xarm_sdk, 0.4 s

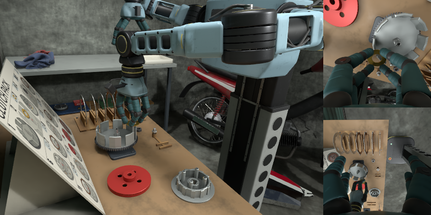R 349 -252 300, 0 0 -100, -100 0 0, 112, tips 19 -66 131, 19 66 131, -19 66 131, -19 -66 131. L 447 -12 102, -1 1 -100, 35 -94 -1, 10, tips 19 12 131, 19 -14 131, -19 -14 131, -19 12 131. Base. Camera 689 562 391, -47 -80 -37, -87 49 6
right.set_servo_cartesian([348.6, -251.9, 300.0, 180.0, 0.1, -90.0])
right.set_gripper_position(850)
right.move_thumb(18.6, -66.0, 131.1)
right.move_index(18.6, 65.9, 131.1)
right.move_middle(-18.6, 65.9, 131.1)
right.move_ring(-18.6, -65.9, 131.1)
left.set_servo_cartesian([446.6, -12.1, 101.7, -179.4, 0.5, 20.4])
left.set_gripper_position(75)
left.move_thumb(19.2, 12.2, 131.0)
left.move_index(18.6, -13.9, 131.2)
left.move_middle(-18.6, -13.5, 131.1)
left.move_ring(-18.6, 12.5, 131.0)
base.move(0.0, 0.0, 0.0)

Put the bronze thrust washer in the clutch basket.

right.set_servo_cartesian([348.7, -252.0, 299.8, 180.0, 0.2, -90.0])
right.move_thumb(18.6, -65.8, 131.2)
right.move_index(18.6, 65.7, 131.2)
right.move_middle(-18.6, 65.7, 131.2)
right.move_ring(-18.6, -65.7, 131.2)
left.set_servo_cartesian([486.0, -51.9, 75.8, -180.0, 0.0, 20.4])
left.set_gripper_position(0)
left.move_thumb(18.6, 6.5, 128.8)
left.move_index(18.6, -4.9, 127.8)
left.move_middle(-18.6, -4.9, 127.8)
left.move_ring(-18.6, 4.0, 127.7)
base.move(0.1, -0.1, 0.0)
